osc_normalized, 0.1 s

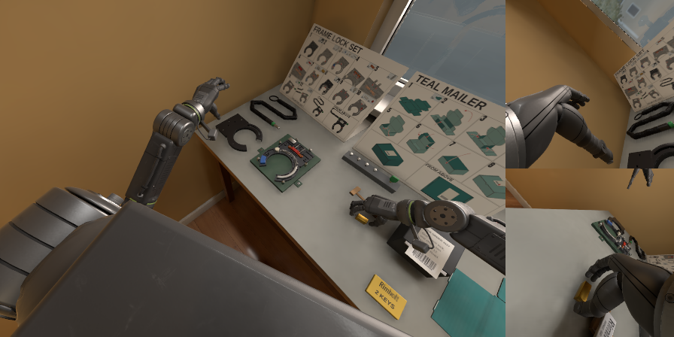R 419 -213 800, 0 0 -100, 27 96 0, 46, tips 13 10 105, 20 69 106, 5 69 106, -9 34 55, -18 34 49. L 521 311 998, 70 0 -71, -71 -1 -70, 81, tips 13 10 103, 18 -89 104, 3 -90 105, -11 -90 102, -24 -88 86. Base. Camera 116 28 1369, 49 22 -84, 40 -91 0

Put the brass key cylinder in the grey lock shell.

[0.000, 0.000, 0.000, 0.000, 0.000, 0.000, -0.04, -0.001, 0.027, 0.000, 0.000, -0.020, 0.000, 0.000, -0.019, 0.000, 0.000, 0.000, 0.000, 0.005, -0.006, 0.006, 0.000, 0.000, 0.000, 0.000, 0.000, 0.000, -1.00, 0.000, 0.000, 0.000, 0.000, 0.000, 0.000, 0.000, 0.000, 0.000, 0.000, 0.000, 0.000, 0.000, 0.000, 0.000, 0.000, 0.000, 0.000]
